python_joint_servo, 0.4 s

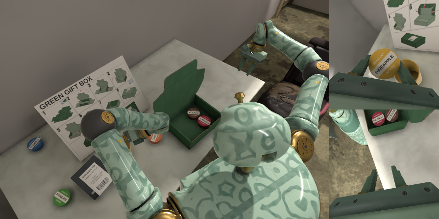R joints 131 61 -125 68 -99 117 -140, 482 -471 1147, -6 24 -97, 97 24 0, 40. L joints 126 12 -135 116 -146 136 57, 441 256 1095, 28 86 -43, 45 -51 -73, 72. Torso joints 363. Base. Camera -20 263 1835, 55 -29 -79, -48 -88 -1
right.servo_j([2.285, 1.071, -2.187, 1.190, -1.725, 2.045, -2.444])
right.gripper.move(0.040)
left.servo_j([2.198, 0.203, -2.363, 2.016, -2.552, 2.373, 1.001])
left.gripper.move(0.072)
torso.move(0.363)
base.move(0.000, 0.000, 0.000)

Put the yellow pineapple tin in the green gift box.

right.servo_j([2.283, 1.070, -2.187, 1.192, -1.726, 2.042, -2.439])
left.servo_j([2.140, -0.002, -2.189, 1.873, -2.407, 2.410, 0.991])
left.gripper.move(0.062)
